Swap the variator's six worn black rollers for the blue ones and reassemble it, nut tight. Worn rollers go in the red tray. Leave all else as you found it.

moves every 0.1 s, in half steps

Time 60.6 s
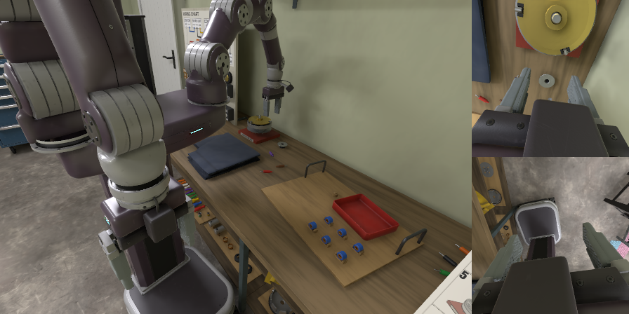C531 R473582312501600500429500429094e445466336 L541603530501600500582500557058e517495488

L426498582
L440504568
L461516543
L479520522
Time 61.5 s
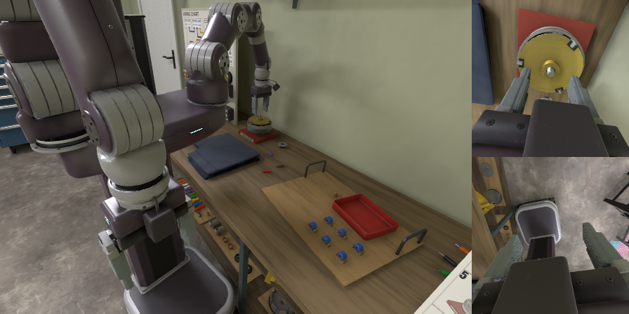C531 R473582312501600500429500429094e445466336 L531606543500600500582500557058e510502496

L500540497
L500544497
L501534498
L500518497
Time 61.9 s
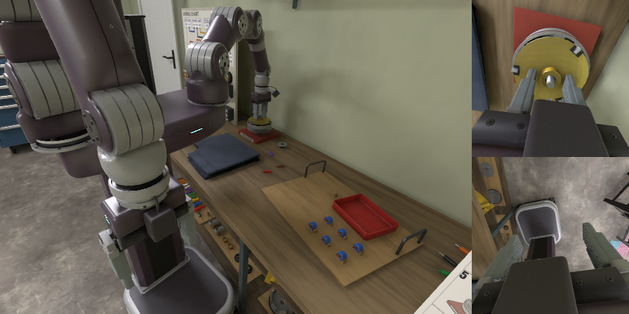C531 R473582312501600500429500429094e445466336 L531615543500600500582500558042e511508498

hold
hold
L498498499
hold
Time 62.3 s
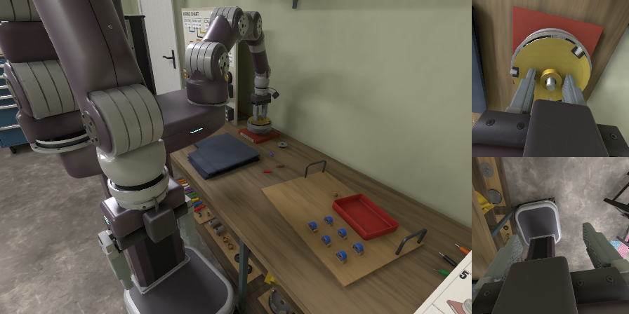C531 R473582312501600500429500429094e445466336 L531615543500600500582500558042e511508498

L500498500500500500460
L498498499500500500460
L498498499500500500463
hold
L498492499
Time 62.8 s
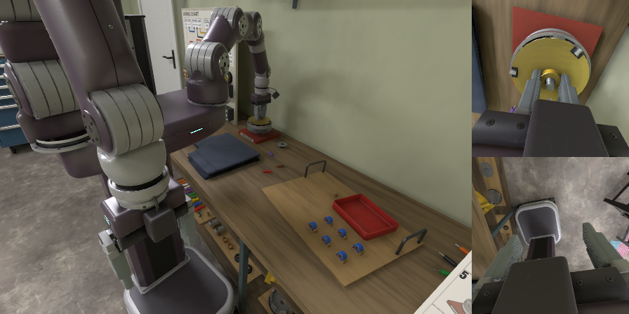C531 R473582312501600500429500429094e445466336 L531615543500600500582500558029e511508498

L498480499
L498470499
L500466497
L500464497
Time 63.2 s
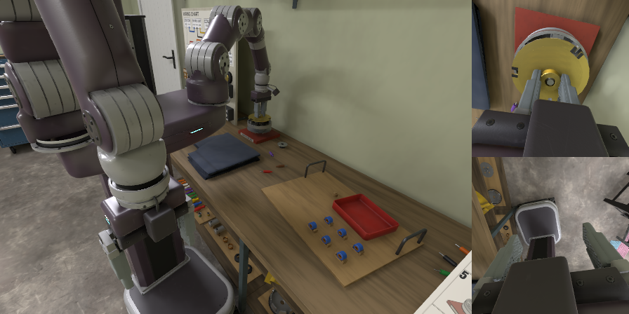C531 R473582312501600500429500429094e445466336 L531612543500600500582500558029e510505497

L501464496
L513464482
L531470458
L550476435
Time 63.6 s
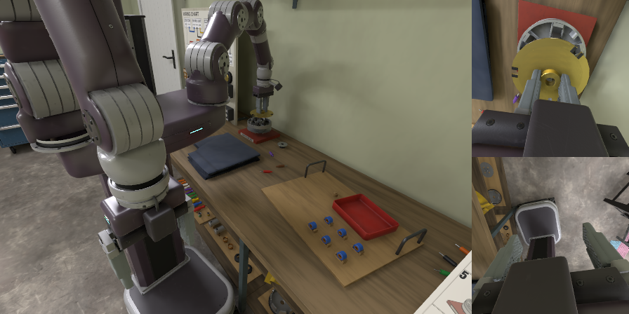C531 R473582312501600500429500429094e445466336 L534605539500600500582500558029e512499494

L562486419
L568494411
L569498410
L569498410
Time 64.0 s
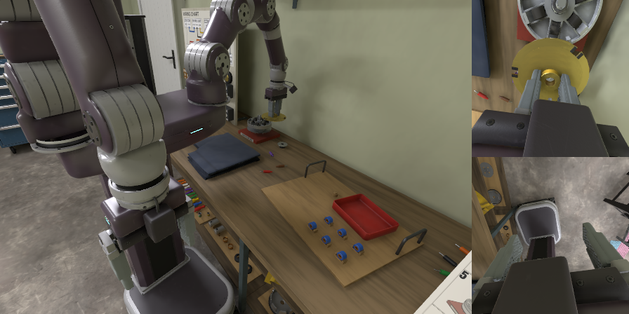C531 R473582312501600500429500429094e445466336 L548603521500600500582500558029e520494484

L568496411
L569496410
L569496410
L568504411
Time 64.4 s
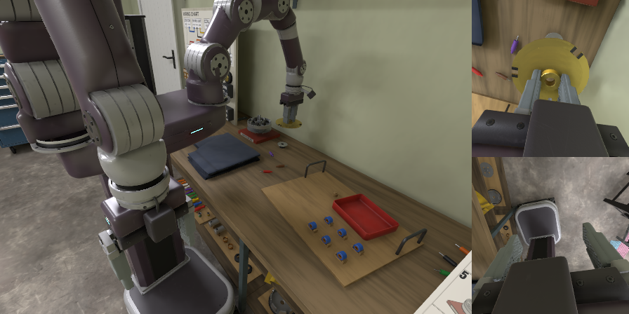C531 R473582312501600500429500429094e445466336 L562603503500600500582500558029e529492474

L566518414
L558542426
L543570445
L526592465
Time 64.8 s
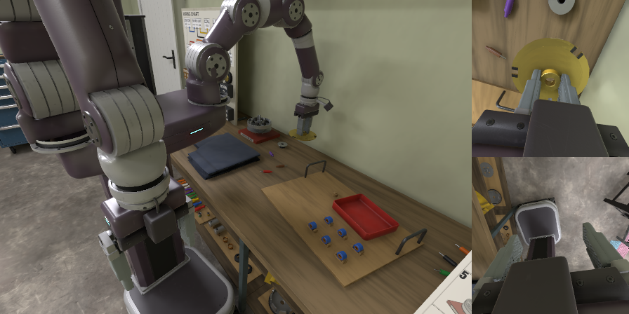C531 R473582312501600500429500429094e445466336 L574612487499600500582500558029e539499466

L512602484
L501594496
L497574500
L497552500
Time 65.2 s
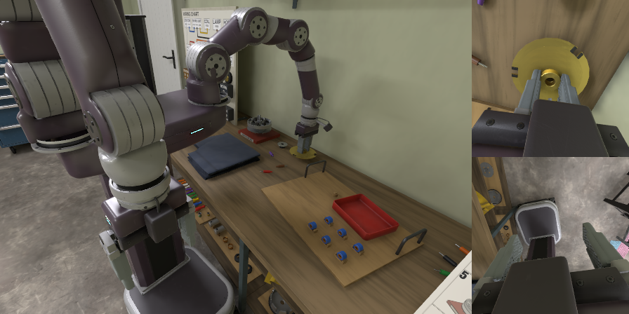C531 R473582312501600500429500429094e445466336 L576632485500600500582501558029e544515467

L497534500
L497520500
hold
hold
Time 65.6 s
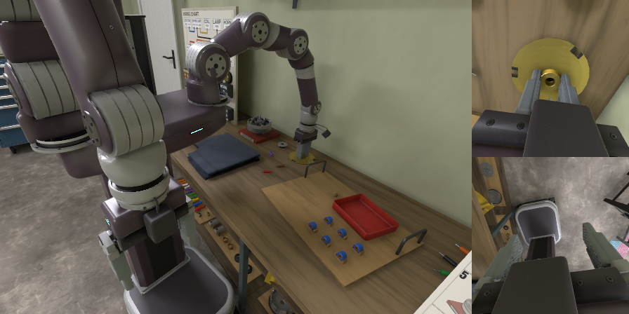C531 R473582312501600500429500430094e445466336 L576637485500600500582500558029e545520468

hold
hold
L497500500500500500513
hold
hold
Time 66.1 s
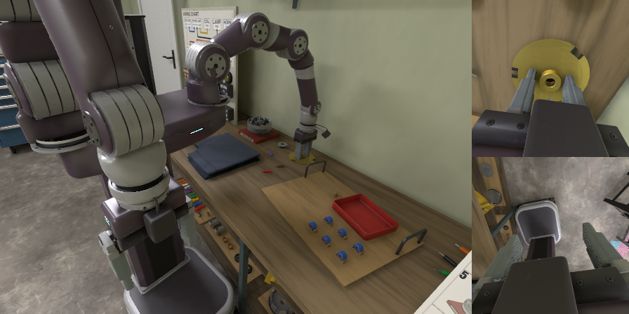C531 R473582312501600500429500429094e445466336 L576638485500600500582500558042e545520468

hold
L498484499
L498460499
L498432499
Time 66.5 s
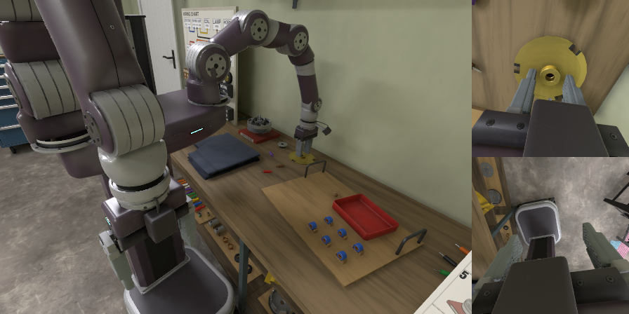C531 R473582312501600500429500429094e445466336 L576632485500600500582500558042e544517467

L497408500
L492394507
L485390516
L469404535
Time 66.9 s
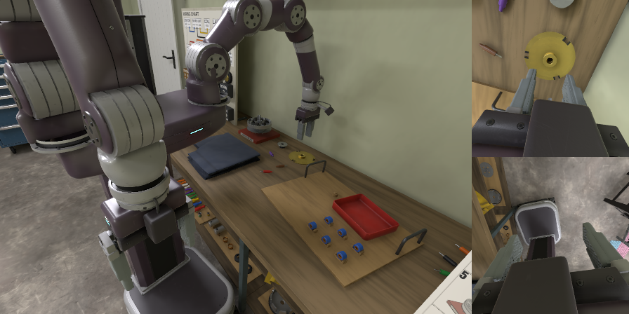C531 R473582312501600500429500429094e445466336 L574611487501600500582499558042e539500466

L450428557
L437456575499502502500
L430478585
L429492589
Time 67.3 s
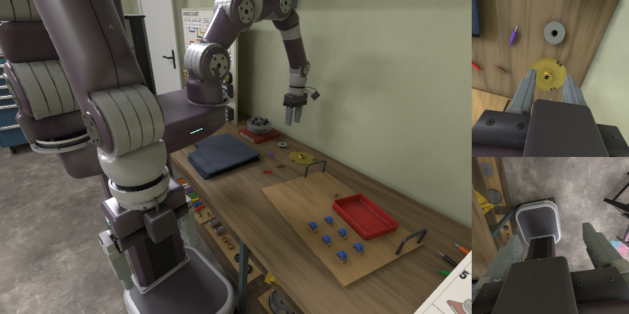C531 R473582312501600500429500429094e445466336 L564604501501600500582500557042e530492473

L426498590
L426498590
L426498590
L426498590
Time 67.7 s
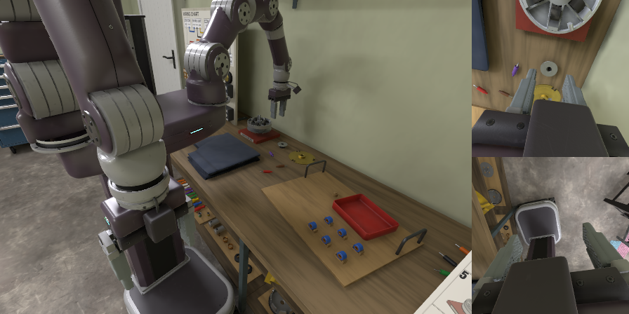C531 R473582312501600500429500429094e445466336 L547603522500600499582500557042e521494484

L426500590
L426500590
L426500590
L431508583
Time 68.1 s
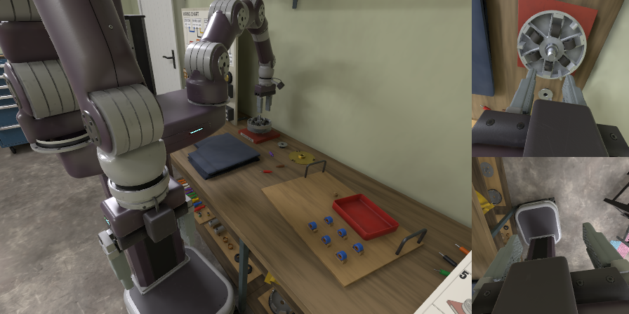C531 R473582312501600500429500429094e445466336 L533603541500600499582500557042e512498494

L440522575
L455536554
L475542527
L491534508
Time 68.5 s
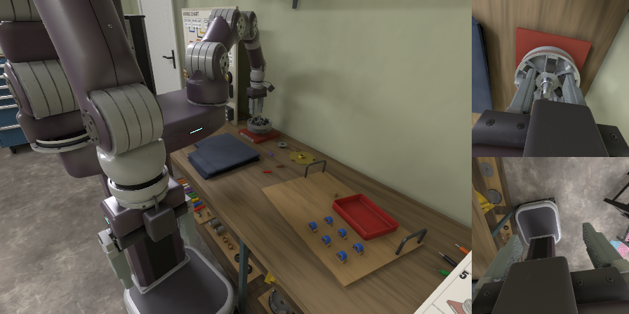C531 R473582312501600500429500429094e445466336 L526611550500600499582501557042e507508500

L498518499
hold
hold
hold
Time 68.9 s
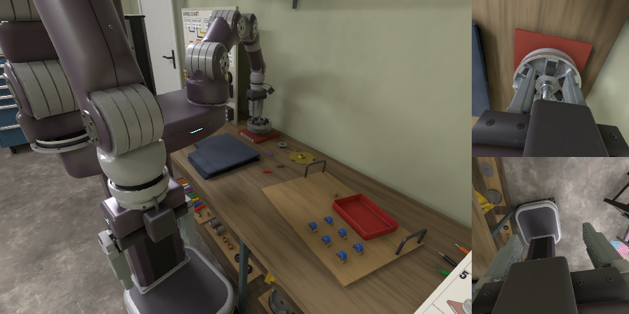C531 R473582312501600500429500429094e445466336 L526612550500600500582500557042e507510501

L498498499500500500480
hold
hold
hold
L498506499
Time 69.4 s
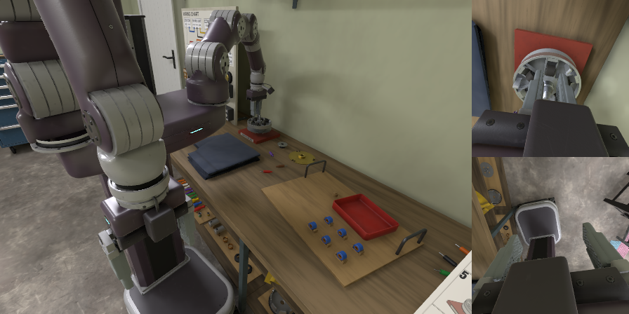C531 R473582312501600500429500429094e445466336 L526612550500600500582500557022e507510501

L498520499
L498530499
L498530499
L500520497
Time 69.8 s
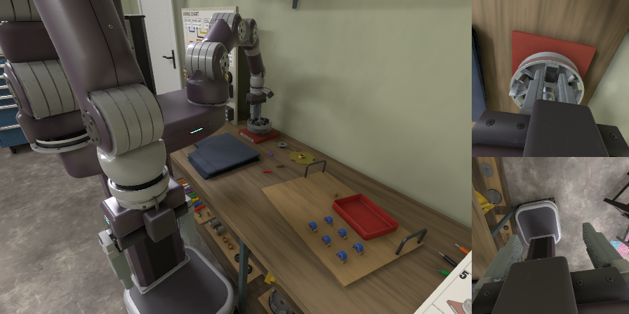C531 R473582312501600500429500429094e445466336 L525617550500600499582501557022e507514502

L498508499
hold
hold
hold
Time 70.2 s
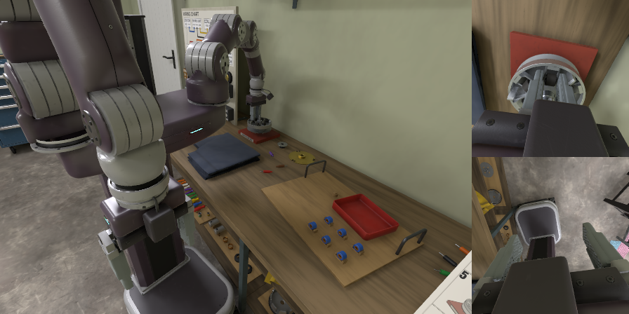C531 R473582312501600500429500429094e445466336 L525619550500600500582500557022e507515502

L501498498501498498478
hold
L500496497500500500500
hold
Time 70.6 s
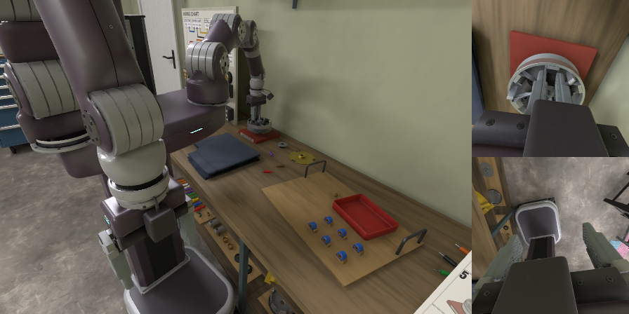C531 R473582312501600500429500429094e445466336 L526619550500600500582500558014e507515502

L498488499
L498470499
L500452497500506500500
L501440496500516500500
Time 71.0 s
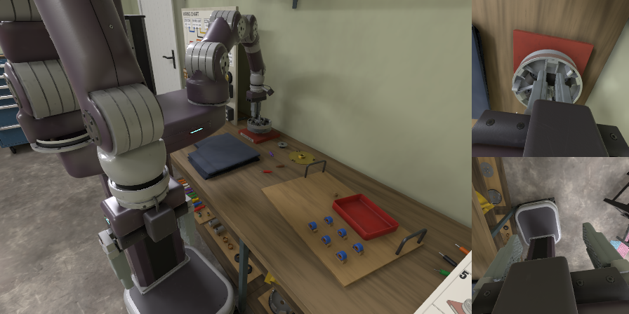C531 R473582312501600500429500429094e445466336 L526612550500600500584500555014e507511501

L505442486500526500500
L511450468500534500500
L522466447500538500500
L530482430499538502500
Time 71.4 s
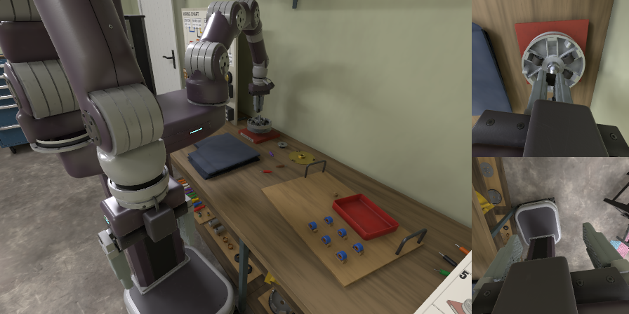C531 R473582312501600500429500430094e445466336 L529604542500600501594499533014e508500496

L533494418499538502500
L534498413498540499500
L534498413498540499500
L536498415498540499500
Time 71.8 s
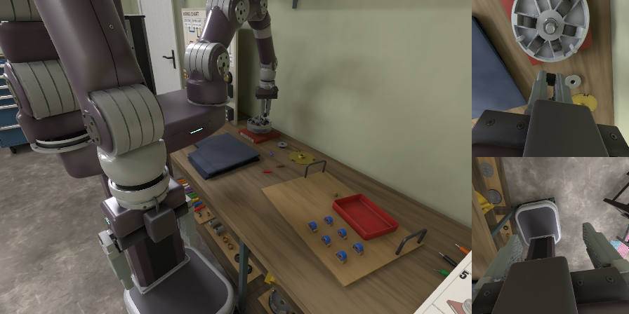C531 R473582312501600500429500429094e445466336 L536603525500600501600500505014e513493488

L536498415497538500500
L536500415497538500500
L536498415500540500500
L533498415500540500500
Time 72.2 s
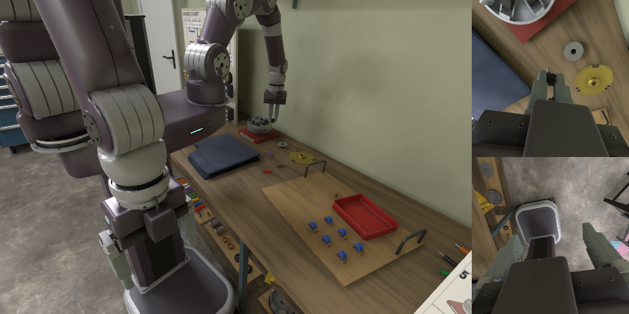C531 R473582312501600500429500429094e445466336 L544603507500600501597500477014e519488479

L533498415498540499500
L536500415498540499500
L536500415498540499500
L535498416497540500500
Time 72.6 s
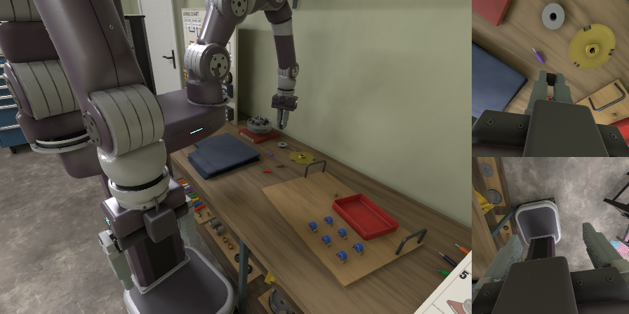C531 R473582312501600500429500429094e445466336 L550604492500600501588500453014e524485469

L535498416497538500500
L535500416498538499500
L533500415498540499500
L536498415498540499500
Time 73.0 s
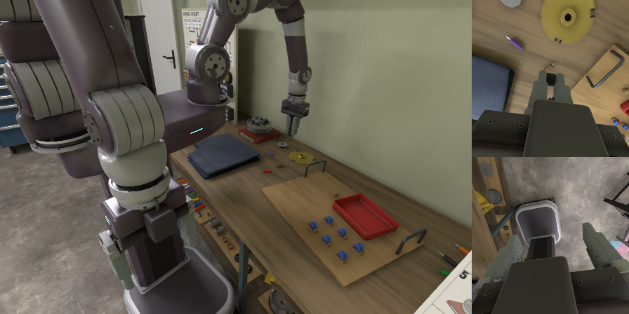C531 R473582312501600500429500429094e445466336 L558604474500600501572501430014e530484459

L536498415498540499500
L535498416498540499500
L535498416498540499500
L536498415498538499500
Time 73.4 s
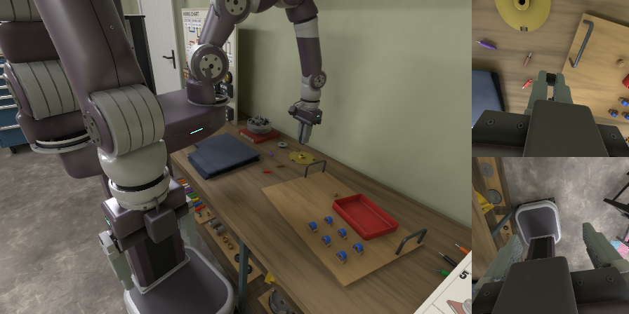C531 R473582312501600500429500429094e445466336 L566604455500600501546501411014e535484447

L536498415498538499500
L536498417498540499500
L535500416497540500500
L535500416497540500500
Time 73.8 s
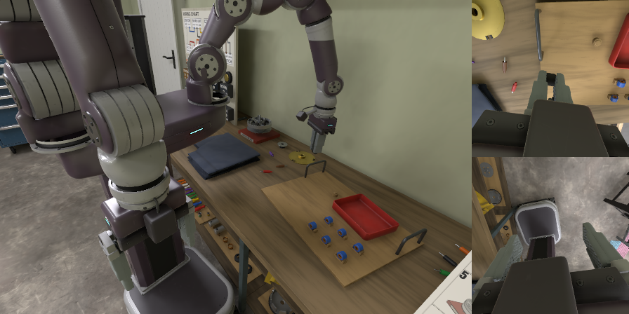C531 R473582312501600500429500429094e445466336 L574604437500600500519501402014e538486436

L536498415498540499500
L536498415498540499500
L535498416498538499500
L536498417498538499500
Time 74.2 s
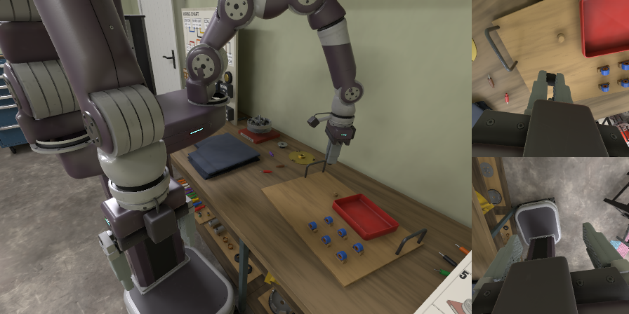C531 R473582312501600500429500429094e445466336 L580604422500600501494501400014e541488425

L536498417498540499500
L538498416498540499500
L536500415498540499500
L536500415498540499500
